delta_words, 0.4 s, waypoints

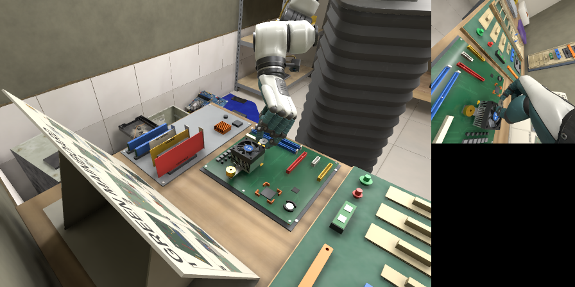R 116 360 467, -37 90 -22, 52 1 -85, 6, tips 15 33 124, 15 63 126, 6 45 63, -10 43 56, -22 42 51. Base. Camera 441, 1 62 78, 100 -1 0

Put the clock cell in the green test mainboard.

R right 37 down 20 near 106 tipnear 1 ccw 14 tipleft 1 close 6t500508498i501491498m500500500r500500500l500500500 B500500500
